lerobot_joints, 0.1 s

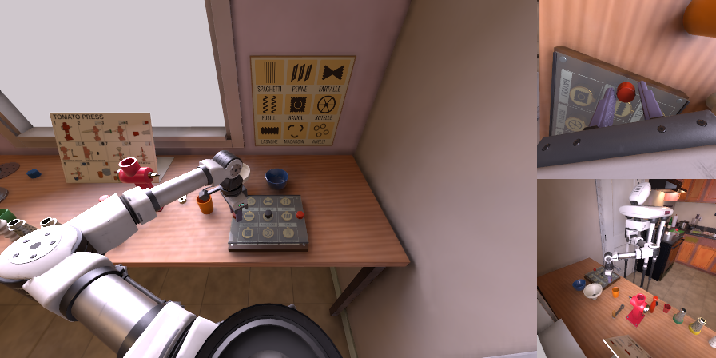R joints -72 94 95 115 89 84 -168, 669 116 54, 0 1 -100, 82 57 0, 35. Torso joints 675. Base. Head 0 43. Camera 253 0 612, 73 0 -68, 0 -100 0
{"j1.pos": -72.2, "j2.pos": 93.6, "j3.pos": 95.0, "j4.pos": 115.2, "j5.pos": 89.1, "j6.pos": 84.4, "j7.pos": -167.7, "grip.pos": 31, "t1.pos": 674.7, "forward.pos": 0.0, "left.pos": 0.0, "turn_left.pos": 0.0, "pan.pos": 0.1, "tilt.pos": 43.0}

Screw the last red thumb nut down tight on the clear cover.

{"j1.pos": -72.2, "j2.pos": 93.5, "j3.pos": 95.0, "j4.pos": 115.2, "j5.pos": 89.1, "j6.pos": 84.4, "j7.pos": -167.8, "grip.pos": 11, "t1.pos": 674.7, "forward.pos": 0.0, "left.pos": 0.0, "turn_left.pos": 0.0, "pan.pos": -0.1, "tilt.pos": 42.9}
